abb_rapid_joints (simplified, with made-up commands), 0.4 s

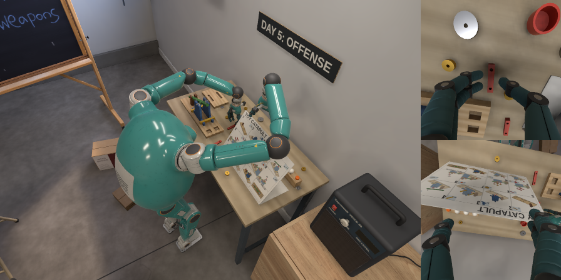R joints 110 73 -66 98 111 -106 -36, 453 -239 339, 0 0 -100, 0 100 0, 126, tips 0 -75 146, 12 74 147, -12 74 147. L joints 101 31 -94 65 -79 72 -42, 563 58 50, -1 1 -100, -8 -100 -1, 26, tips 0 22 145, 12 -21 146, -12 -21 147. Torso joints 462. Base. Camera -309 -760 1204, 42 51 -75, 77 -64 -1
T_ROB_R: MoveAbsJ [110.2,73.3,-66.3,98.4,110.8,-105.5,-36.3], v10, fine, tool0;
T_ROB_R: g_MoveTo 126.1;
T_ROB_R: Set_thumb [0.0,-74.9,145.6];
T_ROB_R: Set_index [11.5,73.7,146.7];
T_ROB_R: Set_middle [-11.5,73.7,146.7];
T_ROB_L: MoveAbsJ [101.3,31.0,-94.3,64.6,-79.2,72.5,-41.8], v10, fine, tool0;
T_ROB_L: g_MoveTo 26.4;
T_ROB_L: Set_thumb [0.0,22.2,145.0];
T_ROB_L: Set_index [11.5,-21.1,146.4];
T_ROB_L: Set_middle [-11.5,-21.4,146.6];
Set_torso [462.2];
Set_base [0.0,0.0,0.0];

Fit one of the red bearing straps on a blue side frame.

T_ROB_R: MoveAbsJ [110.4,73.4,-66.2,98.4,110.9,-105.6,-36.2], v10, fine, tool0;
T_ROB_R: Set_middle [-11.5,73.6,146.8];
T_ROB_L: MoveAbsJ [101.3,30.9,-95.1,64.8,-79.0,71.3,-41.6], v20, fine, tool0;
T_ROB_L: g_MoveTo 26.5;
T_ROB_L: Set_thumb [0.0,22.3,145.0];
T_ROB_L: Set_index [11.5,-20.4,146.2];
T_ROB_L: Set_middle [-11.5,-21.1,146.5];
Set_base [-0.1,0.1,0.0];
